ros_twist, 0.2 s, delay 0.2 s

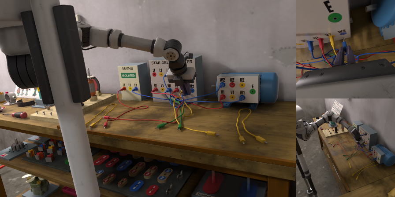R 755 -316 75, 49 -15 -86, -29 -96 0, 10. Base. Camera -287 -426 343, 93 26 -26, 24 -97 -11

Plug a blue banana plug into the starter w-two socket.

twist: {linear: {x: 0.022, y: -0.009, z: 0.001}, angular: {x: 0.00, y: 0.00, z: 0.00}}
gripper: {position: 0.000}
cmd_vel: {linear: {x: 0.000, y: 0.000}, angular: {z: 0.00}}
